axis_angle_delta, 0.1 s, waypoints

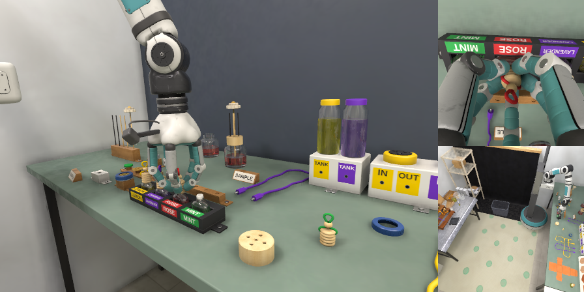R 354 -350 65, 0 0 -100, 78 63 0, 18, tips 0 -16 145, 16 -6 145, 11 13 145, -9 14 145, -16 -3 145. Base. Camera 50 -743 249, 72 66 -21, 66 -75 -5

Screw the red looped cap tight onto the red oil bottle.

position: 0.1 0.0 0.0; rotation: -0.01 0.00 -1.00 12.8; gripper: 0.3; thumb: 0.0 0.8 -0.5; index: -1.2 0.5 -0.7; middle: -1.0 -1.1 -0.7; ring: 0.5 -0.9 -0.5; little: 1.3 0.3 -0.7
base: 0.0 0.0 0.0
